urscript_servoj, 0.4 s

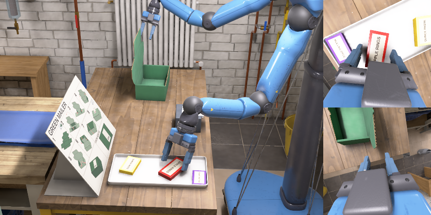R joints 27 50 64 33 -107 -101, 687 -394 207, 29 43 -85, 96 -13 27, 45. L joints 24 18 90 -13 -81 25, 570 488 38, 31 38 -87, 77 -63 0, 83. Torso joints 721. Base. Camera 644 1732 1008, -2 -86 -51, -100 2 0
servoj([0.4699, 0.8747, 1.1193, 0.5721, -1.8635, -1.7689]) # right
rq_move(134) # right
servoj([0.4201, 0.3133, 1.5668, -0.2232, -1.4209, 0.4442]) # left
rq_move(30) # left
set_torso([0.721])
set_base([0.000, 0.000, 0.0000])

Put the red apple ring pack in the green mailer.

servoj([0.4216, 0.3047, 1.5344, -0.2224, -1.3801, 0.4490]) # left
